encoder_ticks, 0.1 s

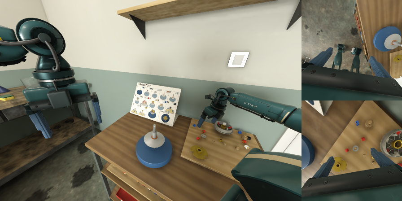R joints 88 98 -86 94 -89 79 2, 367 -585 138, 22 -1 -98, -12 -99 -2, 109. L joints 122 17 -93 87 -59 98 -108, 416 24 332, 0 0 -100, 0 -100 0, 110. Torso joints 315. Base. Head -30 25. Camera 109 -46 516, 79 -45 -42, -50 -87 0
3051,3167,1064,3113,1035,2949,2074,109,3438,2239,990,3041,1372,3159,817,110,315,0,0,2048,1706,2332

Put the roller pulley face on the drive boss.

3053,3150,1052,2968,1054,2954,1934,109,3437,2239,989,3041,1371,3158,817,110,315,0,0,2048,1707,2332
